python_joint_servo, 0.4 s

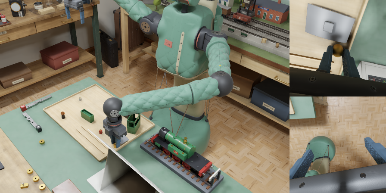R joints -5 118 29 115 -55 96 -145, 557 -450 330, 0 0 -100, 0 -100 0, 110. L joints 98 32 -100 73 -82 87 -148, 959 210 28, 1 1 -100, 14 99 1, 22. Torso joints 469. Base. Camera 1679 924 1047, -64 -49 -60, -61 79 1
right.servo_j([-0.093, 2.067, 0.501, 2.004, -0.961, 1.674, -2.523])
right.gripper.move(0.110)
left.servo_j([1.717, 0.564, -1.742, 1.269, -1.438, 1.511, -2.586])
left.gripper.move(0.022)
torso.move(0.469)
base.move(0.000, 0.000, 0.000)

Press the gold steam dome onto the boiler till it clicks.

right.servo_j([-0.096, 2.070, 0.502, 2.001, -0.959, 1.674, -2.525])
left.servo_j([1.714, 0.564, -1.740, 1.267, -1.432, 1.511, -2.588])
left.gripper.move(0.000)
